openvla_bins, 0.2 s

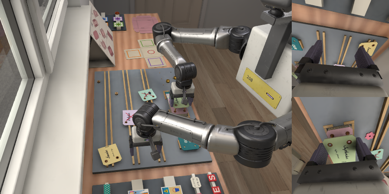R 161 23 1196, -3 75 66, -99 7 -13, 75. L -3 193 956, -4 74 67, -99 6 -12, 88. Base. Camera 894, 3 -75 -66

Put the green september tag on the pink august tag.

128 129 129 128 128 128 188 128 128 128 128 128 128 239 128 128 128
